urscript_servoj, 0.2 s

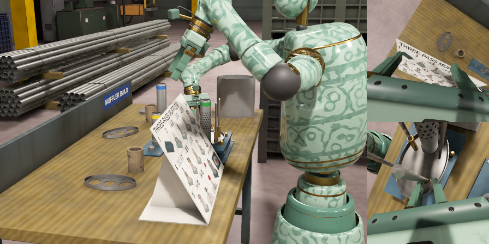R joints 99 29 -103 92 -84 75 -93, 470 -45 93, -29 41 -87, 82 58 0, 23. L joints 105 83 -51 118 -146 136 -4, 442 449 388, 50 16 -85, 30 -95 0, 110. Torso joints 249. Base. Camera 131 1660 602, 22 -94 -28, -97 -23 -1
servoj([1.7264, 0.5013, -1.8009, 1.5992, -1.4725, 1.3062, -1.6248]) # right
rq_move(203) # right
servoj([1.8292, 1.4470, -0.8980, 2.0547, -2.5552, 2.3710, -0.0673]) # left
rq_move(0) # left
set_torso([0.249])
set_base([0.000, 0.000, 0.0000])

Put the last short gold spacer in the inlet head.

servoj([1.7485, 0.5595, -1.7915, 1.5883, -1.4592, 1.3288, -1.6277]) # right
set_base([0.000, 0.000, -0.0003])
